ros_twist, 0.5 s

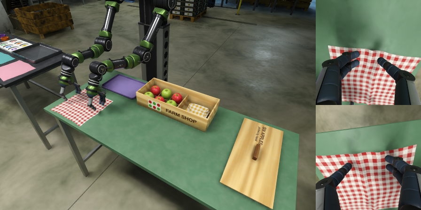R 721 -122 32, -1 0 -100, -100 3 1, 78, tips 0 -48 146, 12 46 147, -12 49 147. L 715 119 43, -2 0 -100, 100 3 -2, 41, tips 0 30 145, 12 -28 146, -12 -28 147. Base. Camera 1263 894 772, -65 -41 -64, -53 85 0

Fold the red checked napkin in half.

right_twist: {linear: {x: 0.015, y: -0.002, z: -0.004}, angular: {x: 0.00, y: 0.01, z: 0.00}}
right_gripper: {position: 0.060}
right_thumb: {thumb_x: 0.000, thumb_y: 0.015, thumb_z: 0.000}
right_index: {index_x: 0.000, index_y: -0.014, index_z: 0.000}
right_middle: {middle_x: 0.000, middle_y: -0.017, middle_z: 0.000}
left_twist: {linear: {x: 0.012, y: -0.007, z: -0.012}, angular: {x: 0.00, y: 0.00, z: 0.00}}
left_gripper: {position: 0.041}
left_thumb: {thumb_x: 0.000, thumb_y: -0.002, thumb_z: -0.001}
left_index: {index_x: 0.000, index_y: 0.000, index_z: 0.000}
left_middle: {middle_x: 0.000, middle_y: 0.000, middle_z: 0.000}
cmd_vel: {linear: {x: 0.000, y: 0.000}, angular: {z: 0.000}}
